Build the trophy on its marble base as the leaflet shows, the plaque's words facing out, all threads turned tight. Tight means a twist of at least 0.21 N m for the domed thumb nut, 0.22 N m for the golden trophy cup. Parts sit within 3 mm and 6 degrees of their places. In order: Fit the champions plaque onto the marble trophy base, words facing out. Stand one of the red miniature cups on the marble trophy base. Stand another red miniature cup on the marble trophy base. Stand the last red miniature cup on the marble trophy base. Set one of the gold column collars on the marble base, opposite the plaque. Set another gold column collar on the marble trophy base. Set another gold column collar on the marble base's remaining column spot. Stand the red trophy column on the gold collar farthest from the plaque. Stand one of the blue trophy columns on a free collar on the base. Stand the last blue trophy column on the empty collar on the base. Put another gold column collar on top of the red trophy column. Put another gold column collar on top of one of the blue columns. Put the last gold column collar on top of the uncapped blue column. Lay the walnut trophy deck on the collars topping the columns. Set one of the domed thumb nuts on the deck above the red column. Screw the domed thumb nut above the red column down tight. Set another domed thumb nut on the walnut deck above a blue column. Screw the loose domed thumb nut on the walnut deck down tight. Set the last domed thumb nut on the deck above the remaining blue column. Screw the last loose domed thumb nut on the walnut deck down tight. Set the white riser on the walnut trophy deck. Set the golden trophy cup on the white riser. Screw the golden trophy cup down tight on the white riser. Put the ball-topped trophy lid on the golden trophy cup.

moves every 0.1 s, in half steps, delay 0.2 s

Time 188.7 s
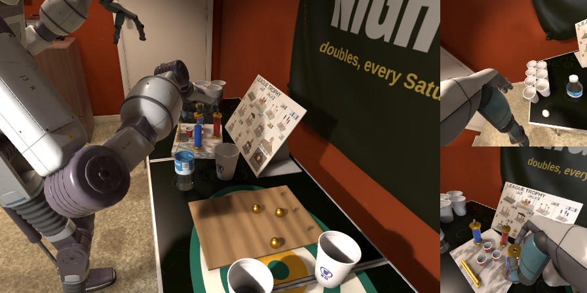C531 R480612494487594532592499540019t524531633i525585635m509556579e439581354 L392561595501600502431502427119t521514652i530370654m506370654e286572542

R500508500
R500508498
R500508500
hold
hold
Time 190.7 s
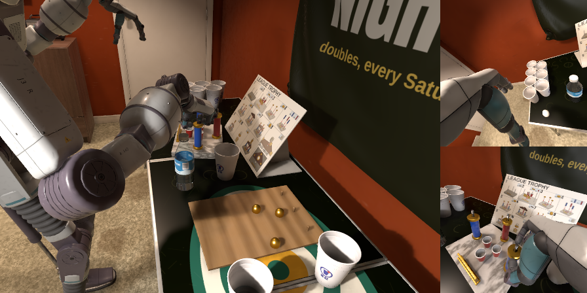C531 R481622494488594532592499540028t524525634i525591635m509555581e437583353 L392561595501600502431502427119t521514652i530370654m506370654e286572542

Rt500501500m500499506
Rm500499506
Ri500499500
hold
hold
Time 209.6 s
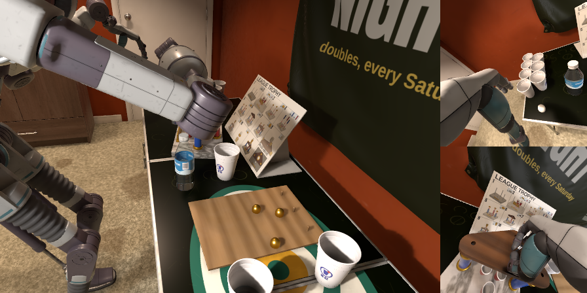C531 R486610516507600498600493493000t525544633i529566635m509556578e490567411 L392584595501600502431502427119t521514652i530370654m506370654e283589538

hold
hold
R502510500e502496500
R502520500
R502524500
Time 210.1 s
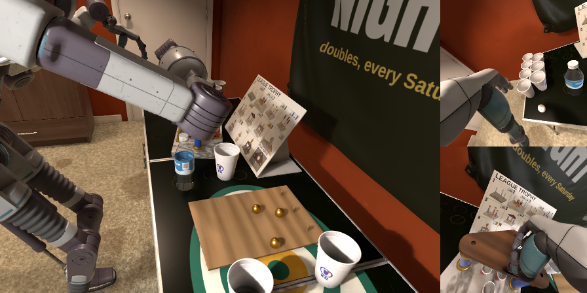C531 R486611516507600498600493493000t525544633i529566635m509556578e489568411 L392584595501600502431502427119t521514652i530370654m506370654e283589538

R500518500
R500510500
hold
hold
E502500
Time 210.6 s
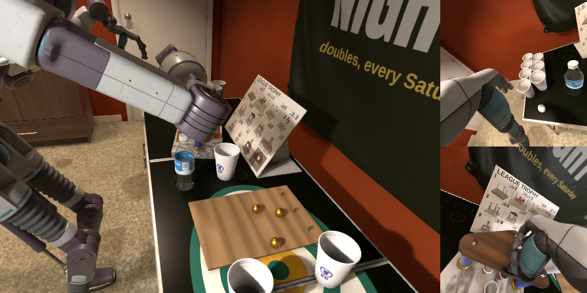C531 R486615516507600498600493493000t525544633i529566635m509556578e489569410 L392584595501600502431502427119t521514652i530370654m506370654e283589538

E519500
E547500
E575500
E589500
E580500
E553500
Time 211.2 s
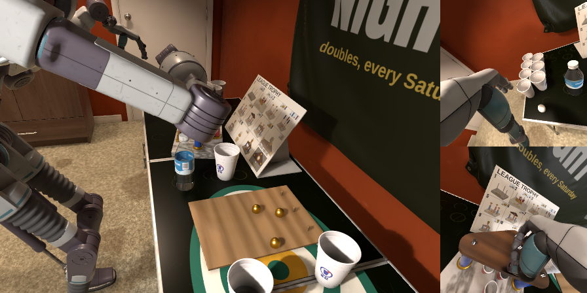C531 R486615516507600498600493493000t525544633i529566635m509556578e489569410 L392584595501600502431502427119t521514652i530370654m506370654e283589538

hold
hold
hold
hold
hold
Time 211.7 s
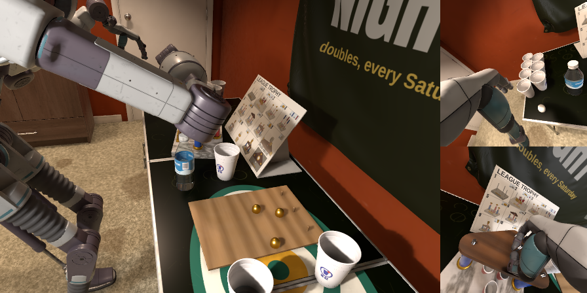C531 R486615516507600498600493493000t525544633i529566635m509556578e489569410 L392584595501600502431502427119t521514652i530370654m506370654e283589538

hold
R500502500t502506498i500493496
Rt501502499i500498499
Rt500499500i500501500
hold
Rt500499500i500501500
Rt500499500i500501500
Rt500496500i500503499
Rt500492501i499510499m500499505
Rt500487501i498513500m500500507
Rt500487502i498510501m500500507
Rt500490501i498504501m500500507
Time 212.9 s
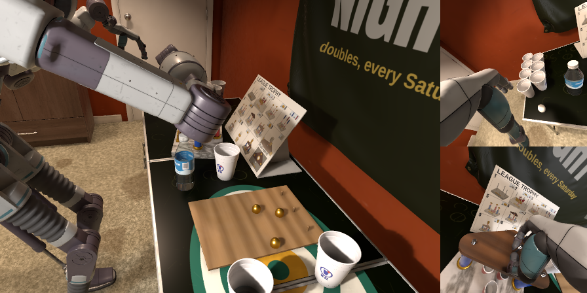C531 R486616516507600498600493493003t525540633i529571635m509556579e489569410 L392584595501600502431502427119t521514652i530370654m506370654e283589538

Rm500499506
Ri499500500m500499506
Rt499498501
hold
Rt499499501
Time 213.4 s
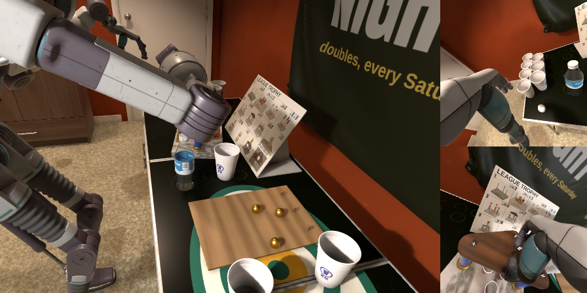C531 R486615516507600498600493493018t525529633i526581636m509555591e489569410 L392584595501600502431502427119t521514652i530370654m506370654e283589538

Rt499500501
hold
Rt500501500
R500502500
Rt500501500
Rt500501500
Rt500501500
hold
Rt500501501
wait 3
R500492500
R500476500
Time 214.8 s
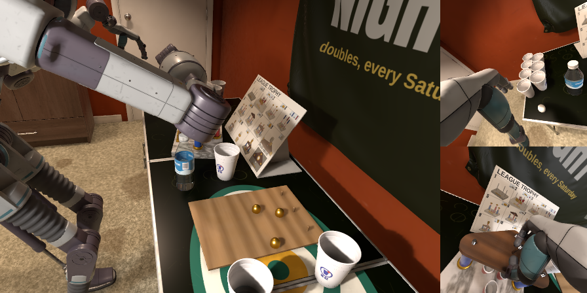C531 R486615517507600498600493493014t524533633i526581636m509555592e489569410 L392584595501600502431502427119t521514652i530370654m506370654e283589538

R500454500e513478506
R500438500t500501500e524454511
R502440501t500502500e530438511
R500454500t500503500e526438510
R500476500e515462507
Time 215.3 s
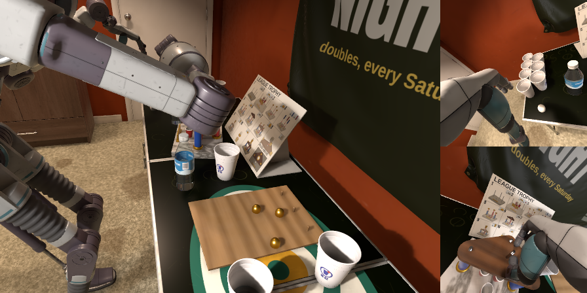C531 R486605516507600498599493493014t524533634i526581636m509555592e491564411 L392584595501600502431502427119t521514652i530370654m506370654e283589538

hold
hold
R500500500
hold
Rt500497504i499505506m499500505
Rt500483515i500520517m499502525
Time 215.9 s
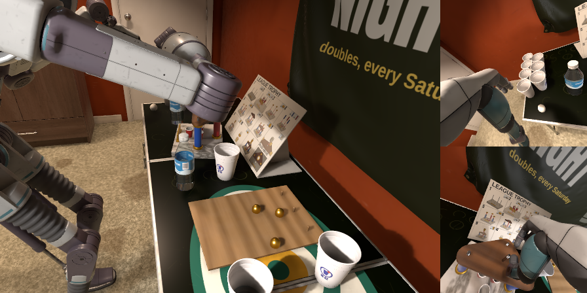C531 R486601516507600498600493493011t524536634i526581636m509555592e495556412 L392584595501600502431502427119t521514652i530370654m506370654e283589538

Rt499466520i502537519m498527551
Rt498459514i505541510m500566554
Rt500468504i506524502m501565536
Rt498482498i506508499m503545511
Rt499492498i504504499m502522500
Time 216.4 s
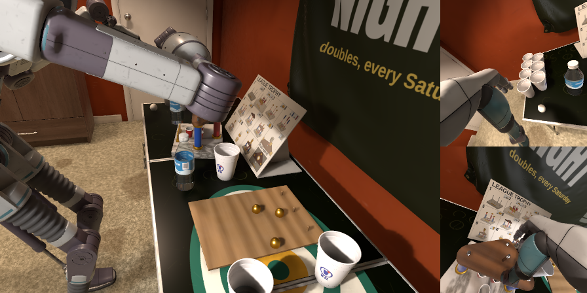C531 R486601516507600498600493493089t523499654i528623655m507595651e495556412 L392584595501600502431502427119t521514652i530370654m506370654e283589538

hold
Ri501504499m500507500
hold
R501500498
R505500489500498500500e512478489
R512500474500496500500t500508501i500494501m500498500e525454474
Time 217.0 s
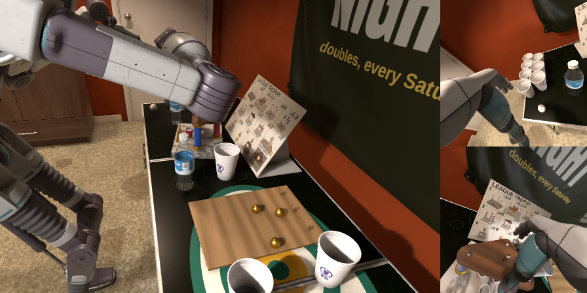C531 R486601516507600498600493493119t522486652i533630653m509630654e495556412 L392584595501600502431502427119t521514652i530370654m506370654e283589538

R525496443500492500500t500511502i500491501m500494500e539420439
R537496411499490502500t500513501i500489501m500491500e545400405
R551494386501488502500t499512500i500490500m500489500e535414369
R554498374501486504500t499512500i500490500m500489500e517448344
R556496371501484504500t499511500i500489500m500489500e503464332
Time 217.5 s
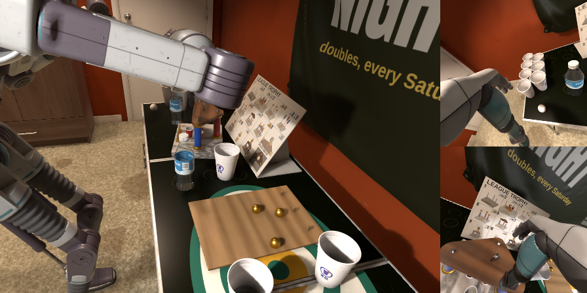C531 R491600506508600498600492498106t522496653i533621655m509625654e502541401 L392584595501600502431502427119t521514652i530370654m506370654e283589538

R556496371499484504500t500511500i500489500m500489500e488468331
R553502372499484502500t500512500i500489500m500489500e470486330
R554508376501484502500t500512500i500489500m500489500e456492334
R551528380501486502500t500510500i500489500m500489500e448494347
R551544386501486502500t500508500i500489500m500489500e441492361
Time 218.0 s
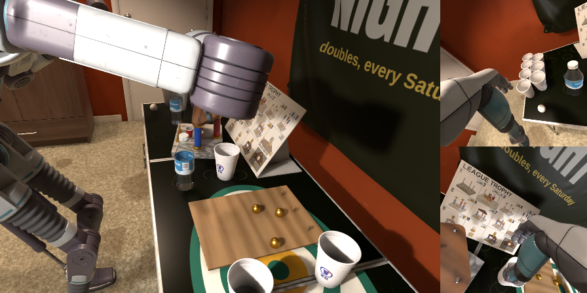C531 R505600473506600499599494512071t521514653i533604655m509608654e502531358 L392584595501600502431502428119t521514652i530370654m506370654e283589538

R548558389499486502500t500501500i500495500m500489500e437494377
R547566391499486502500t500501500i500495500m500495500e435496389
R547568393501484502500t500502500m500495500e434496401
R547568393501484502500e435494410
R547566391502486501500t500501500m500499500e438492421
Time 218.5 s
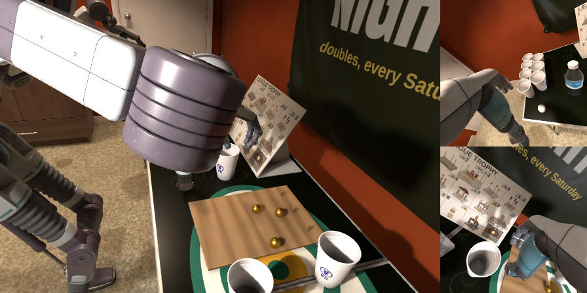C531 R518612443503600500597497526048t521523653i533591655m509592654e487529323 L392584595501600502431502427119t521514652i530370654m506370654e283589538

R544568394499486502500t501506499i500497499m500497499
R540568408499488502500t500499500i501500500m501500500
R534568427502490501500t500505500i500498500m500497500
R520560454t500499501i500502501m500501501
R511542476500498500500i500501500e496508499
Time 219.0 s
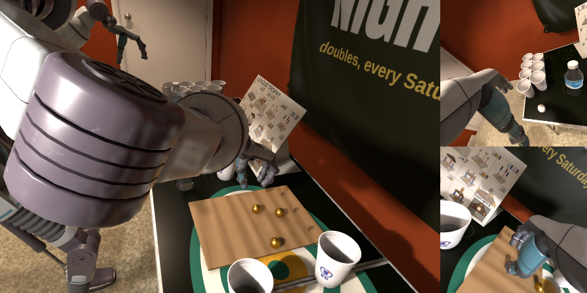C531 R530629416501600500592499539039t522528653i533588654m509589654e472528304 L392584594501600502431502427119t521514652i530370654m506370654e283589538

R502522494t500498500e505502506
hold
hold
hold
R498514508
